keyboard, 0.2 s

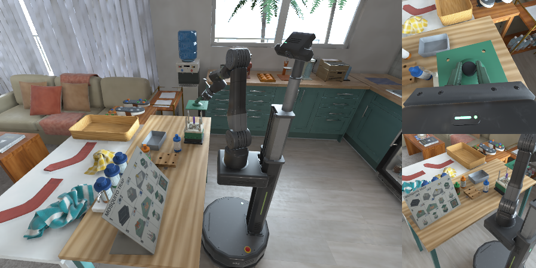R -28 587 1367, -73 65 21, 28 0 96, 29. Base. Camera 876, 0 55 84, 100 0 0

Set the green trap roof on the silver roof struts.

> a8 s32 e1 x5
